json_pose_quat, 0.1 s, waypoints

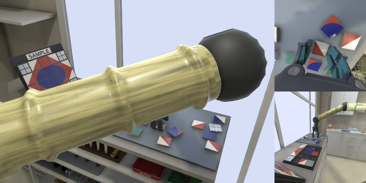R 701 -573 43, 0 0 -100, -96 27 0, 58. Camera -93 -598 630, 86 13 -50, 15 -99 1
{"arm": {"position": [0.701, -0.573, 0.043], "rotation": [0.000, 0.604, -0.797, 0.001], "gripper": 0.058}}

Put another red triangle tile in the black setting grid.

{"arm": {"position": [0.702, -0.572, 0.032], "rotation": [0.001, 0.604, -0.797, 0.002]}}
